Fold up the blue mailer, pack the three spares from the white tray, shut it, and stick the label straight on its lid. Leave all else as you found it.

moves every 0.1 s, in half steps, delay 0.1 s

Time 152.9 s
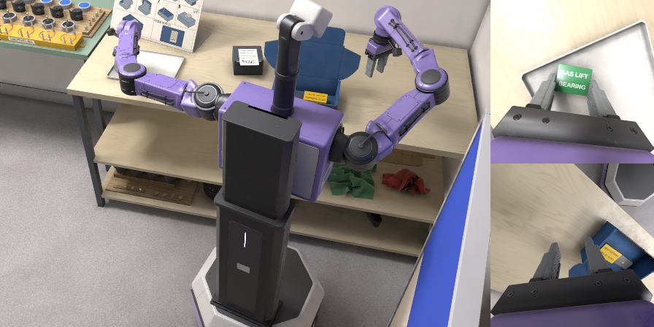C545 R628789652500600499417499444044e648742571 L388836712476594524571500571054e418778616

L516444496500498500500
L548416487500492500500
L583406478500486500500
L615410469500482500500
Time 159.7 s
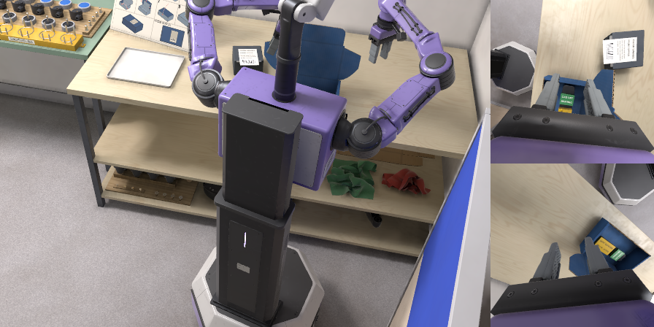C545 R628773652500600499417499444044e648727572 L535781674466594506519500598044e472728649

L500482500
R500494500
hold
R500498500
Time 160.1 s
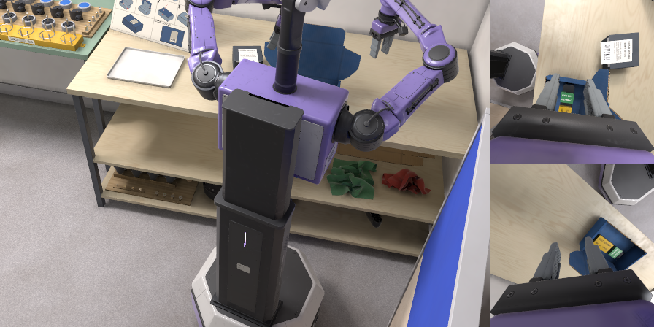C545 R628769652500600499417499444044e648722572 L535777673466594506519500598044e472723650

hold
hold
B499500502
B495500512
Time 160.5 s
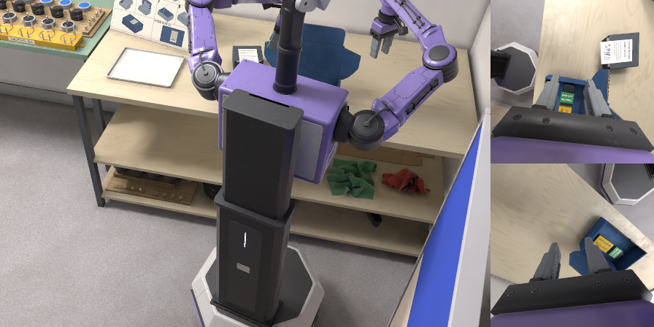C545 R628769652500600499417499444044e648722572 L535777674466594506519500598044e472723650

B488500530
R494498498 L494498498 B480499548
L491496495501498498500 B476499557
B476499555
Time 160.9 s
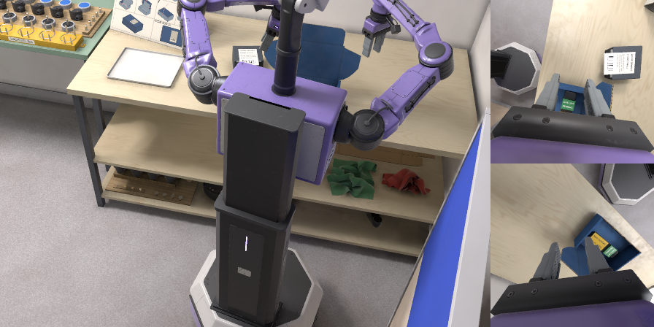C545 R618770656499600499422499438044e644722576 L524777670465594503512501599044e463723641

B481499545
B488500528
R507502504500500500500 L507502504
R507502504 L507502506
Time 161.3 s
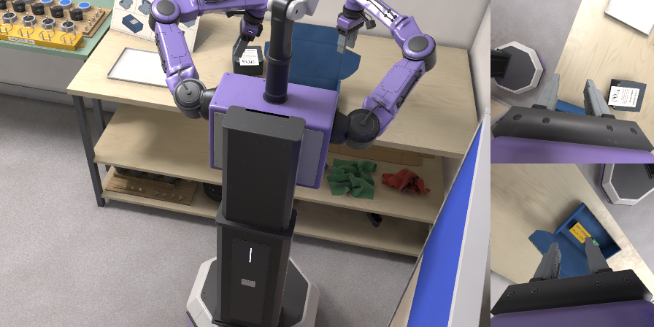C545 R598769657500600499431500428044e635722583 L503776659466594499497500600044e447723623

hold
hold
hold
L499500498
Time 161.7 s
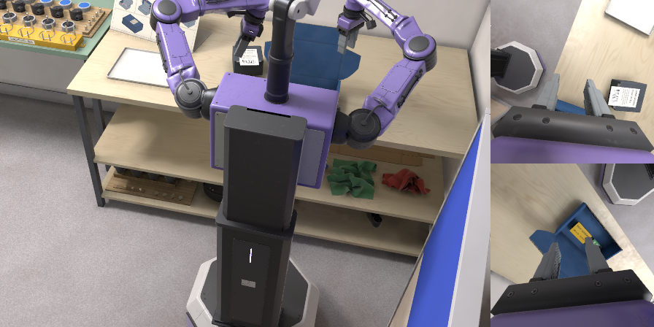C545 R599769658500600499431500428044e636722583 L504777660466594499498500600044e447723623

hold
hold
hold
hold
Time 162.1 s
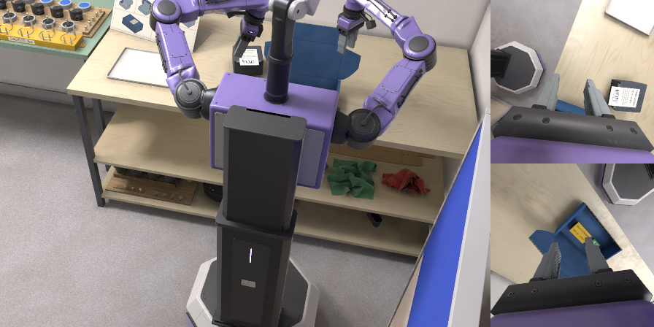C545 R599769658500600499431500428044e636722583 L504777659466594499498500600044e447723623

R524512503501490502500 L515506521501504490500
R554528507504478507500 L534512547500506479500
R594550514505464512500 L560522582498512464500
R614562524508452515500 L579526608497516453500e533572538
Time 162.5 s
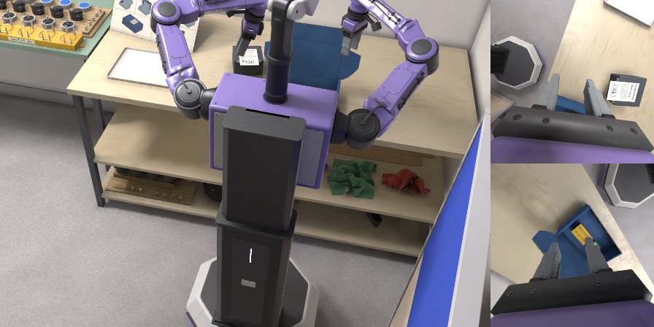C545 R605772658498600501437499423044e638724582 L507778664473596499500501600044e448725625

R603558546510444515500 L589526623496518447500e549580541
R571544570510444515500 L587520625497518445500e560574536
R528526583509452513500 L573512608499516452500e561556526
R498512579505464510500 L553508584503512461500
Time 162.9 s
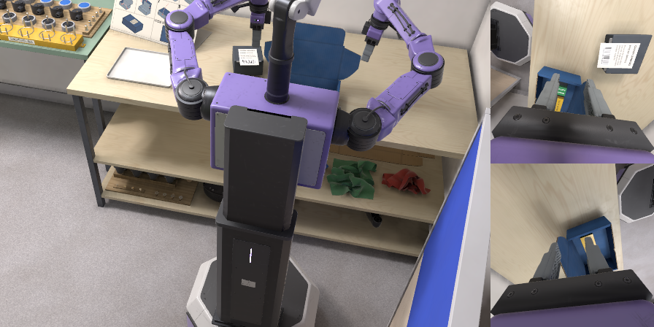C545 R622782669486599503469499405044e642737585 L525782687507600497512503599044e460740633

R487502552505478505500 L532502549503506476500
hold
hold
hold
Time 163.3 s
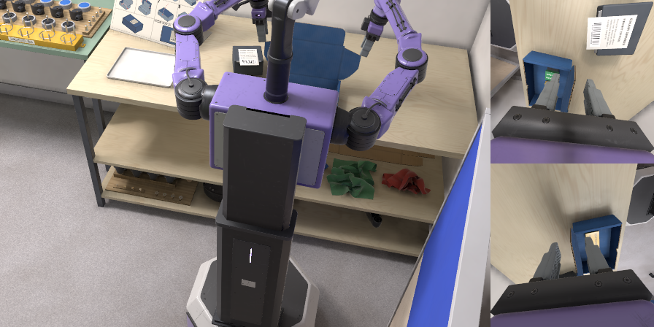C545 R621782676483598503478499402044e636738591 L528782694517598497515501599044e464742634

hold
hold
hold
L500500500
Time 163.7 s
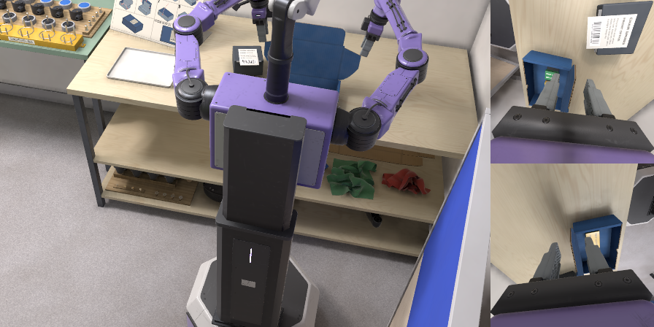C545 R621782676483598504478500402044e636738591 L529782694517598497515500599044e463743634

R498498499 L500500500
hold
hold
L499500502
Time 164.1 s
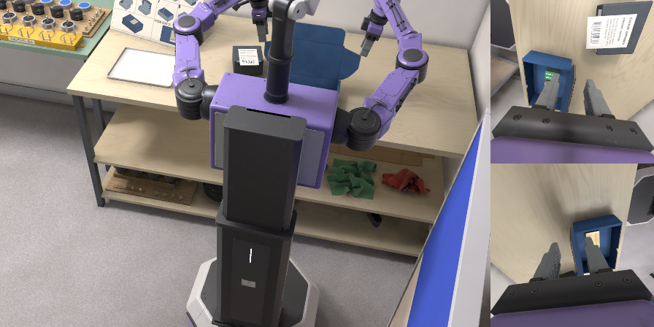C545 R620782676483598504478500402044e636738591 L529782694517598497515500599044e464743634

hold
hold
R484522506 L523520500
R469542512500502500500 L542540499500502500500
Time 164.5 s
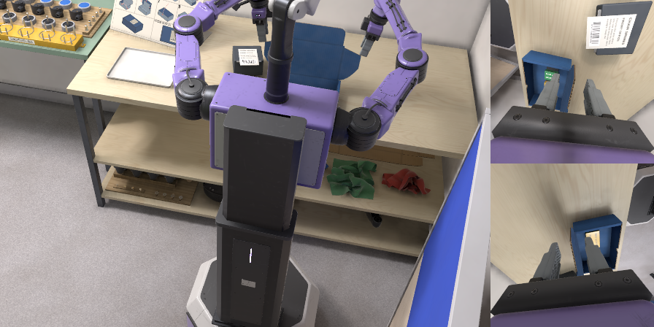C545 R620782676483598504478500402044e636738591 L529782694517598497515500599044e464743634

R463554512e492526512 L546552499
R474546509 L534546499
R484528504 L515530498
R492510500501500498460 L507512496502500501460
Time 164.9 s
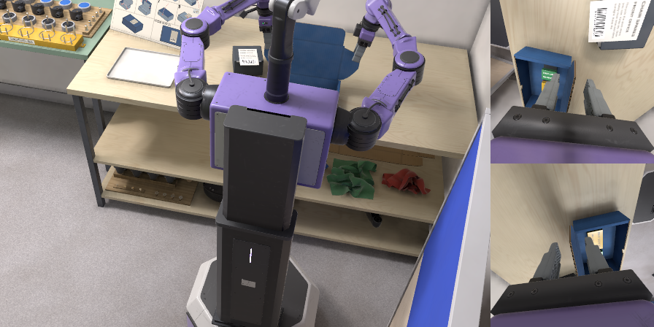C545 R615791678483598504477500403044e634742593 L536791694517598497516500599044e469745634

R496502499501500498460 L501500498502500501460
R500500500500500500460 L500498500500500500470
R502500501500500500488
R501500498500504500500 L501500498500496500500
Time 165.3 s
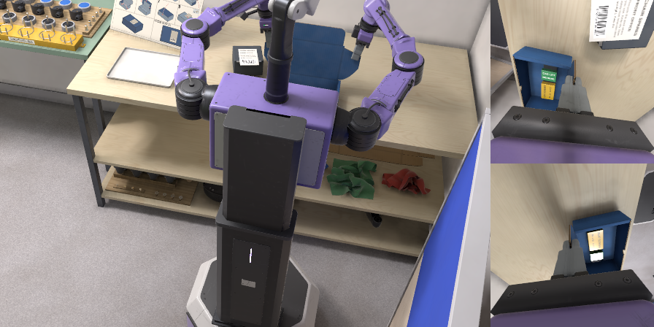C545 R614791678484599504477500403002e634742593 L536791693517599497516500599002e469746635

R497500489502530501500 L499500487500470500500e476498497
R493500479502558501500 L500500477500442500500e462490495
R487500473502578501500 L503500470500422500500e458486494
R483500472499584502500 L507500469500416500500e465478492
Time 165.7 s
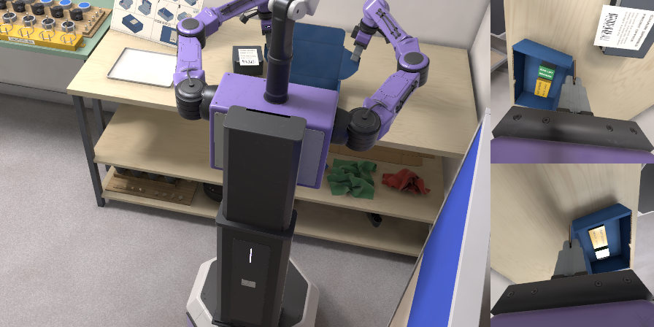C545 R613791676485599508457501410002e637741590 L536791691517599502494499600002e466745634

R480500476499586502500 L511500470498416499500e476474491
R477500479499586502500 L515500471498416499500e491468493
R474500482498586499500 L518500472498416499500e502468494
R471500483498584499500 L522500473498416499500e514466496
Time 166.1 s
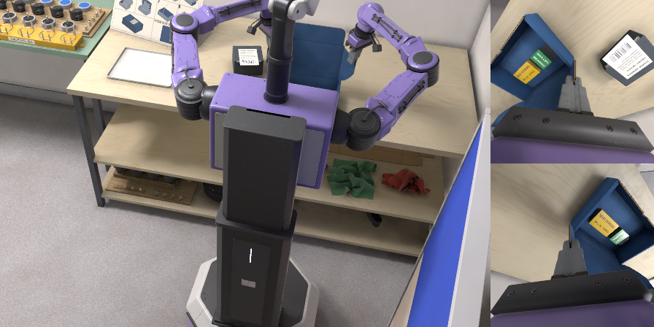C545 R610791671490598515417501444002e642736584 L538792686515598510445499583002e461741633

R470500489498584499500 L525500478498416499500e523464494
R469500493498584501500 L526500481500416500500e535464495
R468500497499584502500 L529500485500416500500e545468496
R470502497502580501500 L529500485502420499500e541468493
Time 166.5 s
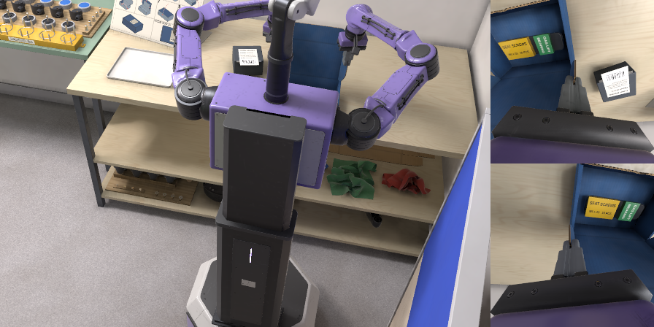C545 R604791670499598518400500494002e640730584 L542792682507598516410500544002e464735632

R477508485517556499500 L519508478516444494500e509472492
R485516471533528495500 L503516468534472491500e470476489
R491524458544506492500 L493524459545494490500
R492528454546500490500e547496445 L490528455546500490500
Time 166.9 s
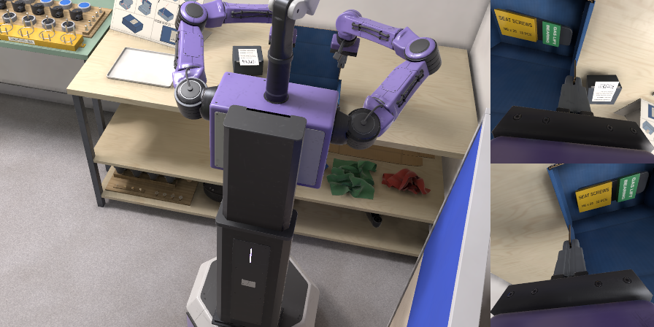C545 R600793667507595530403500525002e638724582 L545793677504595531401500514002e467729630

R493532459548500491500e540504453 L491532460548500491500
R494536463548500491500e536512462 L492536462548500491500
R495540465548500491500e527520477 L493540465548500491500
R495538467544500492500e522528488 L493538467545500490500
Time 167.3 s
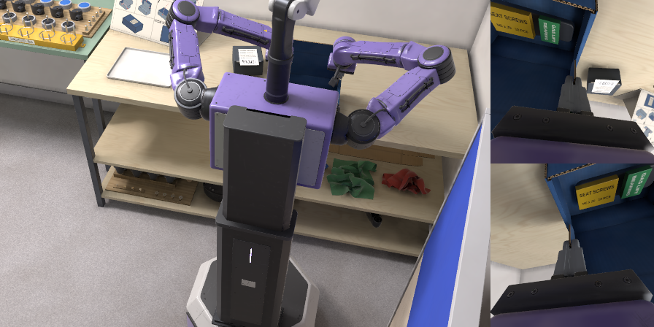C545 R599799660512581558403498524002e646724573 L544799670510581558401501515002e460726628

R494526477531502494500e513524498 L496528476531500492500
R497514489513502498512
R501502498501498498500 L499506498
R501496496497494495500
